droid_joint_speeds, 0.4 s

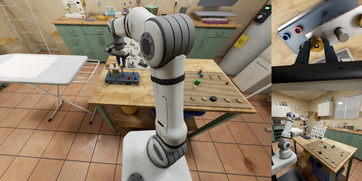R joints -24 20 86 -1 73 54, 553 220 146, 1 -1 -100, 49 87 0, 29. Torso joints 321. Base. Camera 1 146 527, 63 -3 -77, -5 -100 0

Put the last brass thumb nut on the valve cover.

[0.00, 0.00, 0.00, 0.00, -0.01, 2.09, 1.00, 0.000, 0.000, 0.000, 0.000]
